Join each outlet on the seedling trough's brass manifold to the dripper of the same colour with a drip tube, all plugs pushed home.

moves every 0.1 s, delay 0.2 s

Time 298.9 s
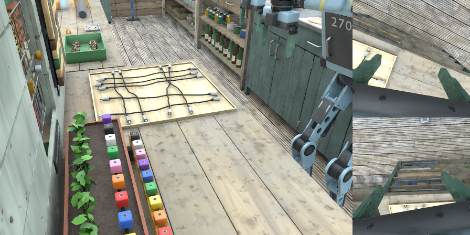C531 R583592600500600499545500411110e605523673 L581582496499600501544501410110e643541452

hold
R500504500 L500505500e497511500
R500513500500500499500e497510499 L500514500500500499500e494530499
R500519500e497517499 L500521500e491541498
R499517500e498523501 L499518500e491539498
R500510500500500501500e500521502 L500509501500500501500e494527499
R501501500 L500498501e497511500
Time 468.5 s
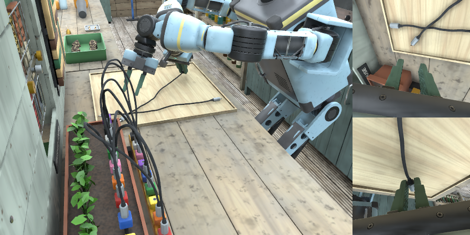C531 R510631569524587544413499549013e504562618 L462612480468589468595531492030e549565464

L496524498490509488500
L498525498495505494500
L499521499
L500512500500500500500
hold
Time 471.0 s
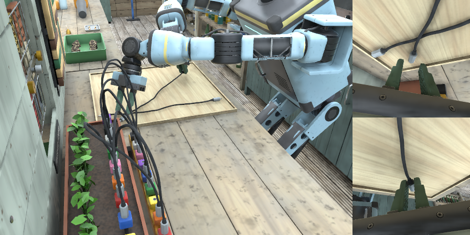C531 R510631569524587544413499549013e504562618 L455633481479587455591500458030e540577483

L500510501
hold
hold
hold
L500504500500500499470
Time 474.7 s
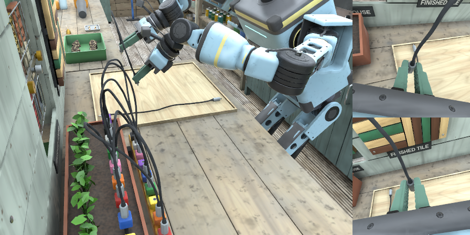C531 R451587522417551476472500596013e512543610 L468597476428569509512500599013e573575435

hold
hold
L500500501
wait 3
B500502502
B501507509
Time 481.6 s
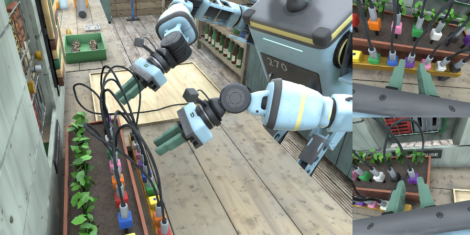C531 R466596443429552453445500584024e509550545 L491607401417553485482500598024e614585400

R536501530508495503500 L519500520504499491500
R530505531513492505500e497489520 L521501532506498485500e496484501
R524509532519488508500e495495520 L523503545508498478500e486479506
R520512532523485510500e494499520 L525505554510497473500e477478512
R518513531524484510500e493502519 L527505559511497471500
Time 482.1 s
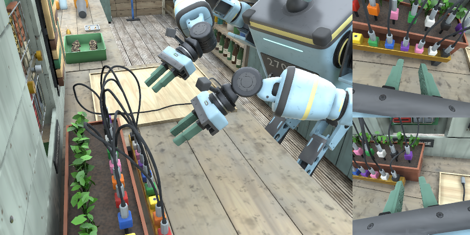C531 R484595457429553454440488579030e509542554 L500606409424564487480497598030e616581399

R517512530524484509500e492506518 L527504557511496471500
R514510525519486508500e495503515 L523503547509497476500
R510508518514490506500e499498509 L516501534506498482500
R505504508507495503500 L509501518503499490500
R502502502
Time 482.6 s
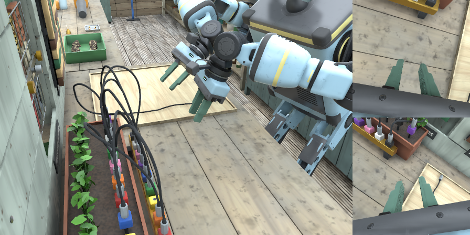C531 R494602474432559457427448544030e506543565 L515608440466594499471490595030e601571408

hold
hold
hold
hold
hold
L499500500
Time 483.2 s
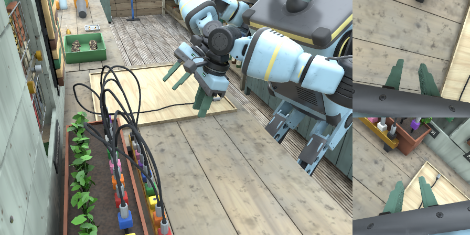C531 R495602475432560457427445540030e506543565 L516608443472596501470490595030e600571409

hold
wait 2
B499498495
B496491482
B492485467
B491483462
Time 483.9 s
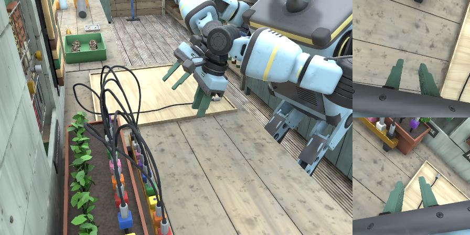C531 R494602477431560458427445541030e506543566 L515608444471596501471490595030e599571410

B493486471
hold
R501500496501500500500
hold
hold
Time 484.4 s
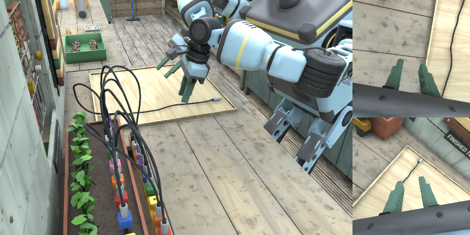C531 R488602498428560464431445547030e508543586 L506608463472596503480491598030e585571421

R499500502
hold
L500501500
hold
hold
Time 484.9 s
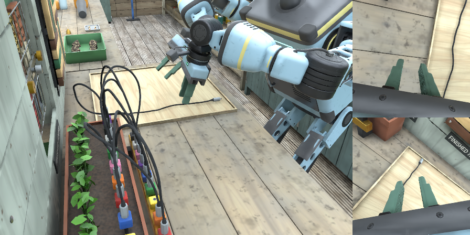C531 R489602496428560465431445547030e508542585 L506608462472596504480490598030e586571420

R492502502506495502500e496508504 L505501504500500498500
R483504503514489503500e494510510 L511502508501499495500
R474506505522483505500 L518503513502498491500
R467507506527478506500 L523504517502498489500
R464507507529476507500 L525504519502499488500
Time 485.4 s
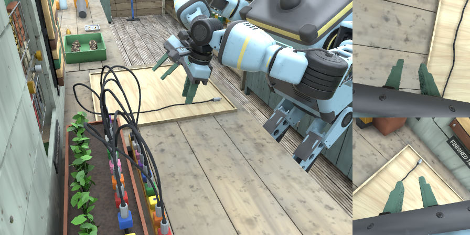C531 R482604498430563466429435525030e507545588 L511609465479598505478491597030e585571421

R464507507530474507500 L525504519503499488500
R464508506530473506500 L525504519503498488500
R465508505529473505500 L524504520502498488500
R468507501528472505500e501500490 L521504525502498488500
R471507495527471505500e500503484 L518504531502498488500
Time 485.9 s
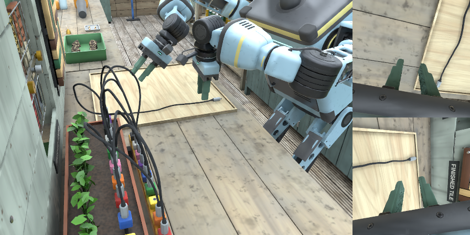C531 R462608501438573472442433454030e507544589 L524612476500600509473492596030e583571423

R475507488526470504500e499508478 L515503536501498488500
R478508484525471504500 L512503540501498488500
R479507482524471504500 L511504542502498488500
R479507482524470503500 L510503542502499489500
R480508482522470502500 L510503540501499489500
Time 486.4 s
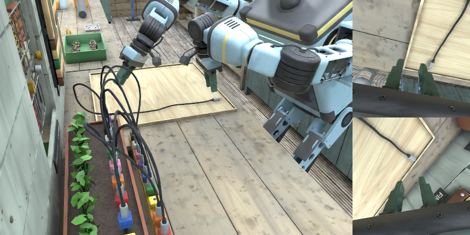C531 R448612495446581477485464408030e507549576 L532614496522597512468496595030e573573435

R481509483521471502500 L510505539501498490500
R484514487517475502500 L508512533501498491500
R488522490512481501500 L506520524501499493500
R492525494507489501500 L503523514
R497523497503496501500 L501522505
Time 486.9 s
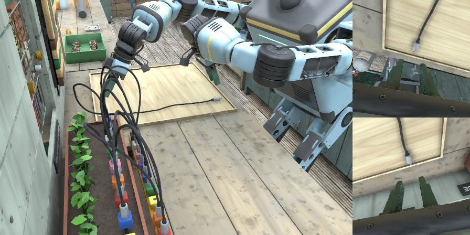C531 R440618487453586481530495405030e507560563 L537618514538591514465500594030e566576447

R499514500 L501515500
hold
L500501500
hold
R500500500
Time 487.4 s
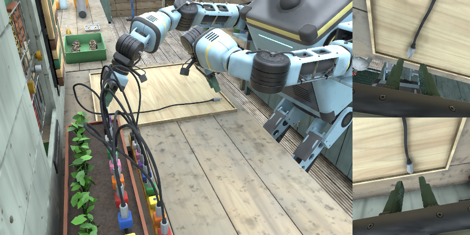C531 R438626486453587482536500407030e508568558 L537626516539591514465500594030e565581449

R501508499500502500500 L500509499500503500500
R503519499500506500500 L500520497501506499500
R503524499500506500500 L500525497501505499500
R501522500500504501500 L500522498500503500500
R499515500 L501516500
R500511500 L501510501
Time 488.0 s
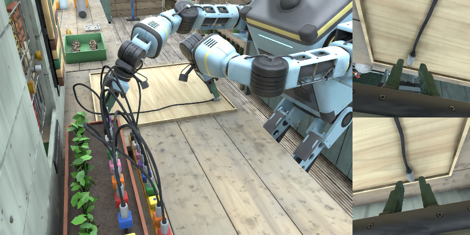C531 R439632486453587485530500405030e508571556 L537633515541590513471500596030e565585450

R500506500 L500505500
hold
L499503499500500500500
R500502500500500499470 L499503499500500500470
R500503500
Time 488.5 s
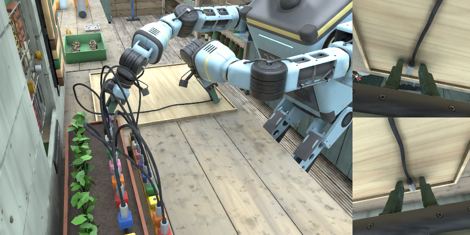C531 R439637486451586486528500404030e508573556 L538637515541591512472500596030e565587450

L500503499
hold
hold
hold
R502493502 L498494498
R504483502500501500500 L495483496499500500500
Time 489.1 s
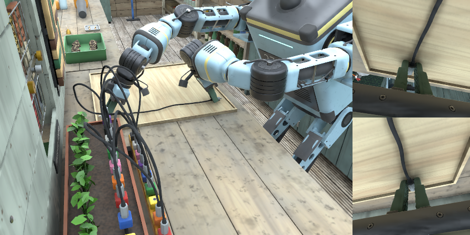C531 R439637485452586485528499404014e508573555 L537637515541591513472499596013e565587450

R508470500497504499500 L491470491499500503500
R514465497493509498500 L488464482499500507500
R518465493487517497500e502471509 L483464469498501512500
R520470489482523495500e504472506 L480466457496501516500
R522473486478527493500e503478507 L478468449496501520500
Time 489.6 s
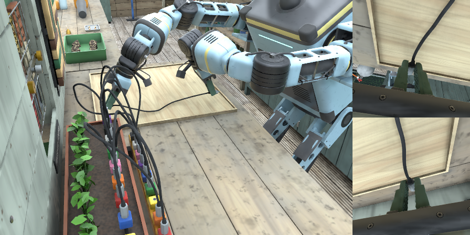C531 R443626485452586484522494403014e508565559 L534626511536593511472499596013e565580448

R524475485476530491500e503481506 L477469445496501522500
R524476484476531490500 L476469444495501523500
R524475483475531490500 L476468444495501523500
R524476484475530489500 L476470444495501522500e531484471
R523478485476530488500 L476472445494501522500
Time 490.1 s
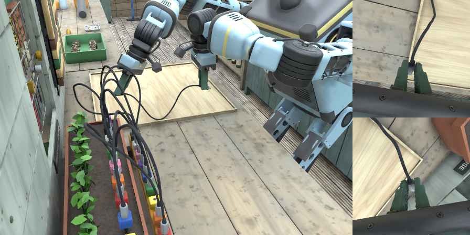C531 R456610477453584473464454419014e510551563 L520606481495600503475496597013e580566427

R523482485475530487500 L477476447494501523500
R522487485475530486500 L478483449495501524500
R521492486475530485500 L479489450495501524500
R520495486475530484500e506489499 L479493452494501524500
R520496486475529483500e504493500 L479494453494501523500
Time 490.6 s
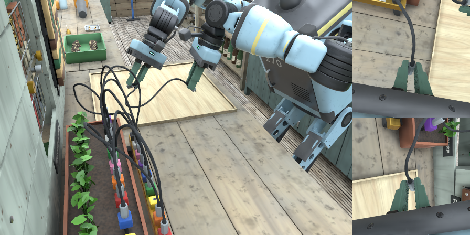C531 R468600470454580462423442471014e512545564 L509594454458590494478496598013e594564415

R521497486475529482500e498502502 L480494453494501523500
R520497487475529481500e498503501 L481493453494501524500
R519496487476527482500e501499499 L482492455494501523500
R517497489481522485500 L486495463495500519500
R511498493486516488500 L489495474496500514500
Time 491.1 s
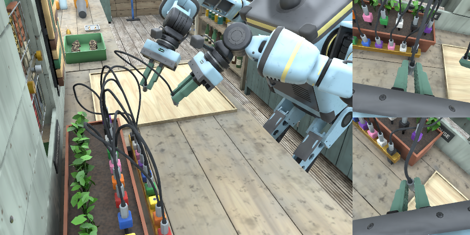C531 R479598462455574450412474540014e513543564 L498590428423562487481498598013e609573405

R505499497492509493500 L494498487498500507500
R501500499
hold
L500500500500500500500
L500500500
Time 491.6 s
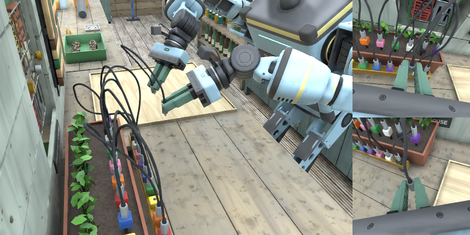C531 R484597459455571445423500564014e514543564 L493588416412544484482500598013e614579403

B500502500
B501506500
B502510500
B503514500
B504518500
B505521500
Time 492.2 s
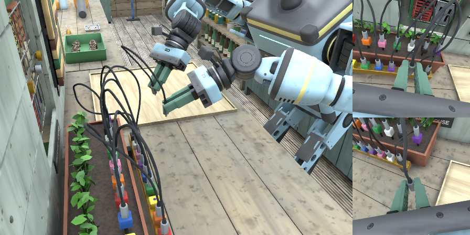C531 R485597457455571445423500564014e515543562 L494588414412544483482500598013e615579401

B505524500
B506527501
B506530501
B507532500
B507534500
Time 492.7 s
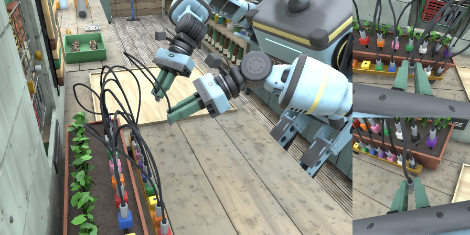C531 R488597445455571445423500564014e518543550 L497588402412544483482500598013e618579389

B507536500
B508537500
B508538500
R500500500 B508538501
B508538501
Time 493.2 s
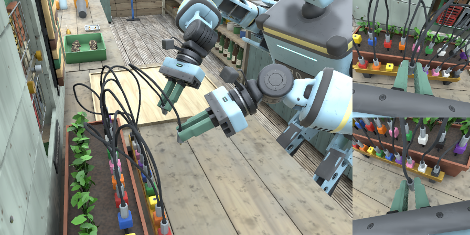C531 R494597424455571445423500564014e524543527 L504588381412544483482500598013e625579366

B508538500
B508536500
B507535500
B507533500
B506531500
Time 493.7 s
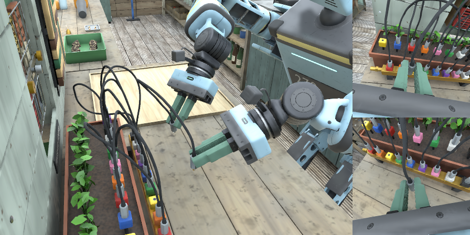C531 R500597403455571445423500563014e530543507 L510588360412544483482500598013e631579346

B506528501
B505526501
B505522500
B504519500
B503515500
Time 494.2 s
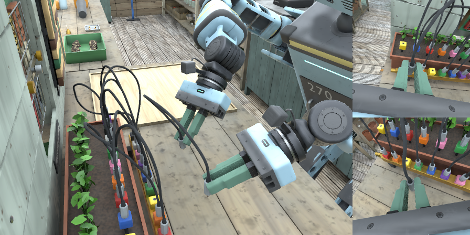C531 R505597389455571445423500563014e534543494 L514588346412544483481500598013e635579334

B502512500
B502508500
hold
hold
hold
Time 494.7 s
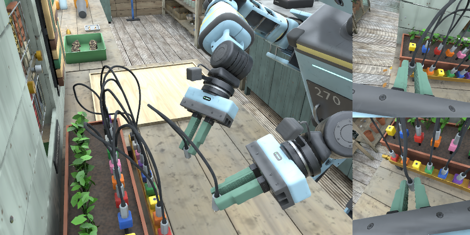C531 R507597381455571445423500563014e536543487 L516588338412544483481500598013e637579326

hold
hold
hold
hold
hold
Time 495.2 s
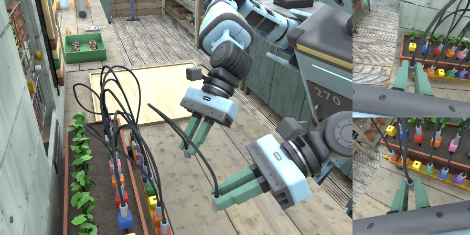C531 R507597381455571445423500563014e536543487 L516588338412544483481500598013e637579326

R495502496499503502500 L489501498
R490505492497507504500 L476502497
R483509487494512506500 L462504495
R479511484493514508500 L453504494
R479512482492514509500 L451505493e458498523
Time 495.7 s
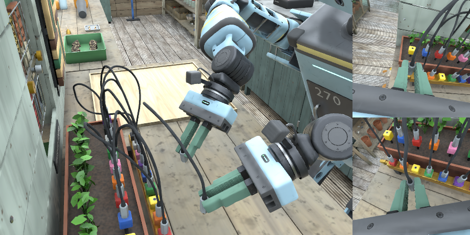C531 R503599378446566447429499571014e538544482 L507589337412544483482500598013e629579330

R480512483492512508500 L454506494500500501500e461498525
R481513486494509506500 L462508494
R483514488496506504500 L470512496
R487514491497503502500 L480512497
R492510494 L488510498
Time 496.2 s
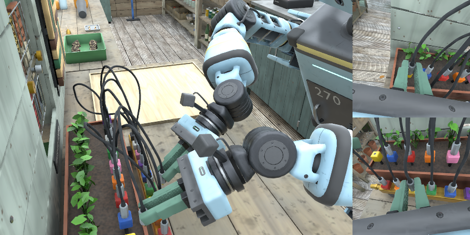C531 R493606370430553452444501583014e541552470 L486592334412544484482500598013e612579340

R496504498500500501500
L499501500
hold
hold
R500504499 L499504500499501500500
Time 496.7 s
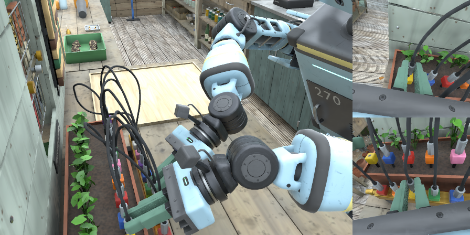C531 R490609368428551453445501584014e541558467 L481596333412544483482500598013e606581345

R499508498 L498508500
R499510498e497511501 L497510500
R499509499500500499500e495513501 L498509500
R499509500e497509501 L499509501500500499500
R500512499501499498500 L500512500501500498500
R500517499502499497500 L500520500501500497500
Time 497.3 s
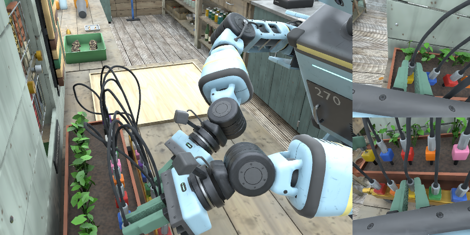C531 R489612368429552453445501584013e540562466 L480599333411543484482501598013e606582346

R499523499503500496500 L499528500501500495500
R499530499504500495500 L499536500502500493500
R499534498504500494500 L498543499502500491500
R499532498 L498543499
hold
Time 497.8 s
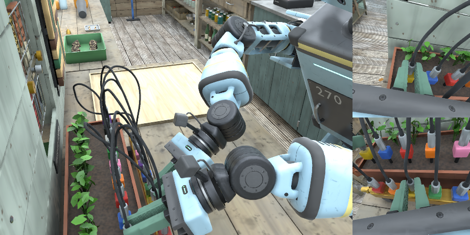C531 R489614368429552453445501584014e540564466 L481600333411542484482501598013e605584346

L497538499
hold
R499530498 L496534499
R500518499503499495500 L497520499501500494500
R500506499501499498511 L497506499501500498511
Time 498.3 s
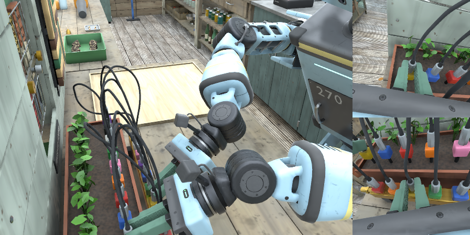C531 R489614368428551453445501584013e540565465 L481602334411542484482501598013e605585347

R500503499 L498502499
L498499500500500499500
hold
R502498502500500500500 L502498501
R505496503 L506496501
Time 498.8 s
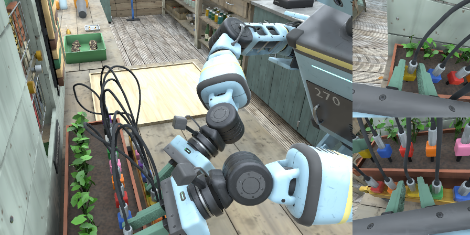C531 R489615367429552452445501583024e539564467 L480603333411544484482500598024e606585346

R509493506e500486505 L512493502
R515488510 L522488504
R520486513 L530486505e527494478
R520487513 L536487506e534493476
R517490512 L541490507
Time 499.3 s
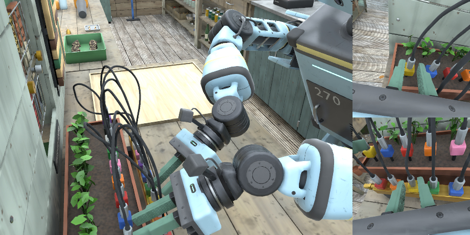C531 R493612370429552452445501583024e539558469 L486599335412544484482501598024e611583341

R515493511 L546493507
R513495512500501500540 L549495506500501500540
R514493519500500500540 L550494499500501500540
R516491528500500500539e496481522 L550491490501500500536e548495484
R518487538 L549488482e550492487
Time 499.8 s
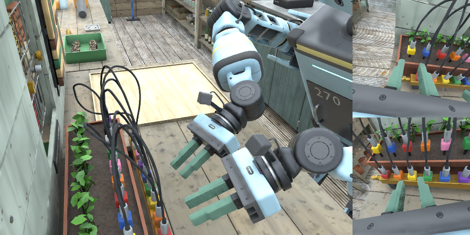C531 R502606377429552452445501584032e538551475 L509594338411543484483501598034e631582329

R519487543e489488537 L547486477e549492491
R515489537e488496534 L539488479
R510492527e494495524 L527491484
R505496514 L513497491
hold
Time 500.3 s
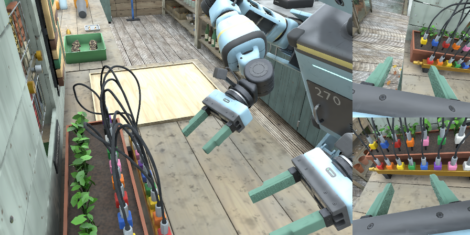C531 R512600396429551452445501583071e534543492 L534587329411543484482500598070e657579322

hold
hold
L500500500
hold
hold
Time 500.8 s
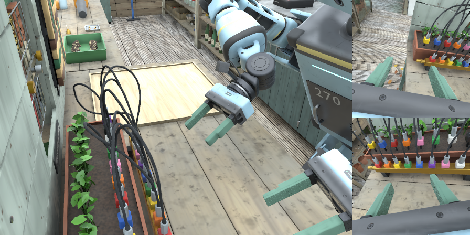C531 R513599400429552452445501584071e534542495 L538586327411543484483500598070e660579322

L501500499
hold
hold
R500500500
hold
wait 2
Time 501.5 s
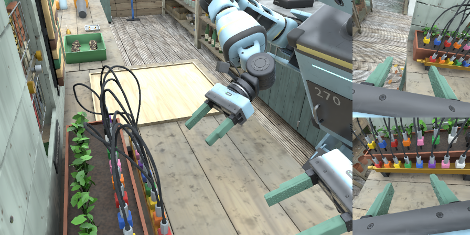C531 R513599400429552452445501584071e534542495 L538586326411543484483500598070e661579322

hold
hold
hold
hold
hold
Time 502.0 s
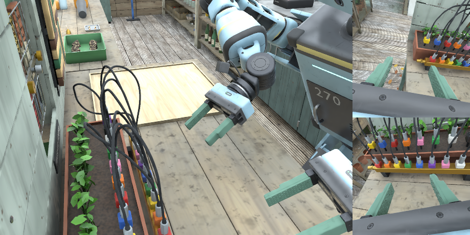C531 R513599400429552452445501584071e534542495 L538586326411543484483500598070e661579322

done
